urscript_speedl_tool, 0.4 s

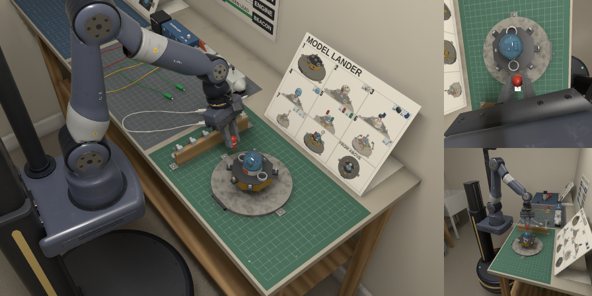R 24 964 913, 25 94 -22, -64 -1 -77, 19. Base. Camera 1096, 0 74 68, 100 1 0

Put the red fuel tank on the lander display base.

speedl(in_tool([0.047, -0.015, 0.067, -0.03, 0.01, 0.08]), a=5)
rq_move(254)
set_base([0.000, 0.000, 0.000])
